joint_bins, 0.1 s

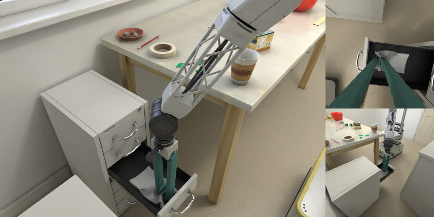R joints -40 54 95 0 31 -51, 756 576 351, 0 0 -100, 100 0 0, 5. Torso joints 186. Camera 393 982 1248, 52 -57 -64, -75 -67 -1

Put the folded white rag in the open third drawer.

128 129 126 128 129 128 58 128
